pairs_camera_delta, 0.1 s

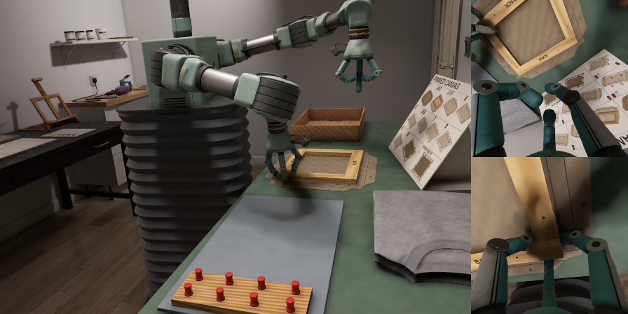R 157 57 1226, 18 92 34, -90 29 -32, 39, tips 0 -30 146, 23 12 144, -23 12 144. L 389 -218 1213, 9 95 29, 36 -30 88, 10, tips 0 -1 147, 17 -10 108, -17 -10 108. Base. Camera 441, -8 -95 -29

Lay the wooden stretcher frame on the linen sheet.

R: position x=+0 y=+1 z=+0 rotation rx=+0.2 ry=+0.1 rz=-0.2 grip=+2 thumb thumb_x=+0 thumb_y=-2 thumb_z=+0 index index_x=+2 index_y=+1 index_z=+0 middle middle_x=-2 middle_y=+1 middle_z=+0 | L: position x=+22 y=+46 z=+11 rotation rx=-4.6 ry=+0.6 rz=-0.7 grip=+1 thumb thumb_x=+0 thumb_y=+0 thumb_z=+0 index index_x=+0 index_y=+0 index_z=+0 middle middle_x=+0 middle_y=+0 middle_z=+0 | base forward=+0 left=+0 turn_left=+0.0
